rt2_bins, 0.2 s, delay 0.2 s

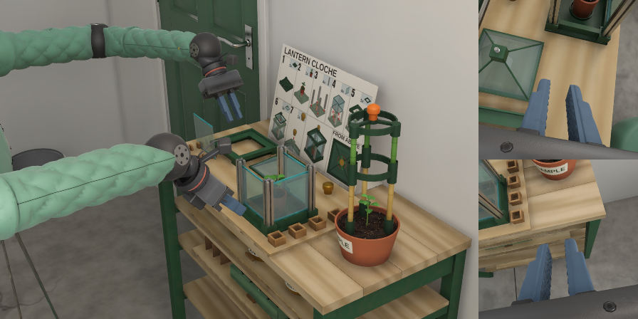R 600 -516 235, 66 14 -74, 21 -98 0, 16. L 769 12 180, 16 -62 -77, -97 -22 -2, 19. Base. Camera 252 -1645 970, 27 84 -47, 95 -32 -4

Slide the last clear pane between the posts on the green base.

0 128 128 128 128 128 128 218 116 162 123 130 128 128 211 128 128 128
